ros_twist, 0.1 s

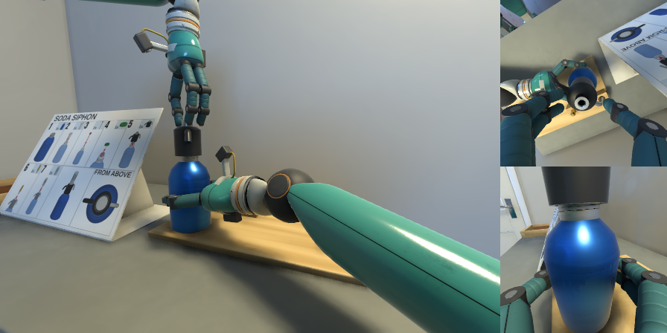R 512 312 79, 26 95 -17, 96 -27 0, 72, tips 0 -45 145, 12 43 146, -12 45 146. L 512 311 234, 0 1 -100, 44 90 0, 57, tips 0 38 145, 12 -37 146, -12 -37 146. Base. Head 23 8. Camera 187 36 197, 91 39 -15, 39 -92 0

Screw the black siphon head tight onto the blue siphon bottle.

right_twist: {linear: {x: 0.000, y: 0.000, z: 0.000}, angular: {x: 0.00, y: 0.00, z: 0.00}}
right_gripper: {position: 0.057}
right_thumb: {thumb_x: 0.000, thumb_y: 0.000, thumb_z: 0.000}
right_index: {index_x: 0.000, index_y: 0.000, index_z: 0.000}
right_middle: {middle_x: 0.000, middle_y: 0.000, middle_z: 0.000}
left_twist: {linear: {x: -0.001, y: -0.007, z: -0.020}, angular: {x: -0.01, y: -0.05, z: 2.23}}
left_gripper: {position: 0.058}
left_thumb: {thumb_x: 0.000, thumb_y: 0.000, thumb_z: 0.000}
left_index: {index_x: 0.000, index_y: 0.000, index_z: 0.000}
left_middle: {middle_x: 0.000, middle_y: 0.000, middle_z: 0.000}
cmd_vel: {linear: {x: 0.000, y: 0.000}, angular: {z: 0.00}}
head: {pan: 0.00, tilt: 0.00}
